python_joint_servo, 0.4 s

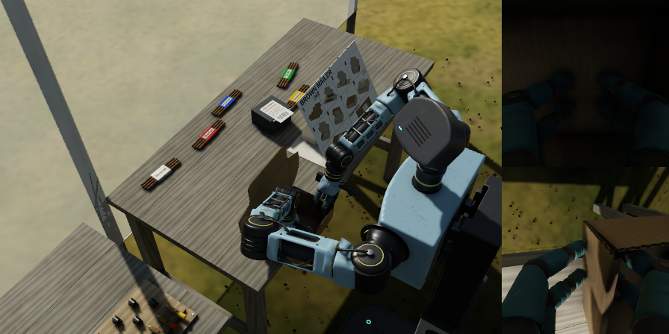R joints 82 51 -119 115 71 -46 -23, 383 -137 31, 6 26 -96, -4 96 26, 23, tips 18 -6 131, 19 34 131, -19 33 132, -19 -6 131. L joints 85 15 -120 90 84 -58 -12, 422 36 18, 0 0 -100, 0 100 0, 30, tips 19 23 131, 19 -23 131, -19 -23 131, -19 23 131. Torso joints 729. Base. Camera -124 867 1495, 42 -52 -75, -81 -58 -6
right.servo_j([1.440, 0.888, -2.078, 2.005, 1.247, -0.796, -0.393])
right.gripper.move(0.023)
right.move_thumb(0.018, -0.006, 0.131)
right.move_index(0.019, 0.034, 0.131)
right.move_middle(-0.019, 0.033, 0.132)
right.move_ring(-0.019, -0.006, 0.131)
left.servo_j([1.482, 0.258, -2.099, 1.566, 1.467, -1.021, -0.212])
left.gripper.move(0.030)
left.move_thumb(0.019, 0.023, 0.131)
left.move_index(0.019, -0.023, 0.131)
left.move_middle(-0.019, -0.023, 0.131)
left.move_ring(-0.019, 0.023, 0.131)
torso.move(0.729)
base.move(0.000, 0.000, 0.000)

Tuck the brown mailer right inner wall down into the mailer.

right.servo_j([1.440, 0.886, -2.077, 2.000, 1.253, -0.796, -0.398])
right.gripper.move(0.002)
right.move_thumb(0.018, 0.013, 0.119)
right.move_index(0.019, -0.001, 0.120)
right.move_middle(-0.019, -0.002, 0.119)
right.move_ring(-0.019, 0.021, 0.112)
left.servo_j([1.464, 0.254, -2.108, 1.547, 1.462, -1.008, -0.217])
left.gripper.move(0.033)
left.move_thumb(0.019, 0.025, 0.131)
left.move_index(0.019, -0.024, 0.132)
left.move_middle(-0.019, -0.024, 0.132)
torso.move(0.728)
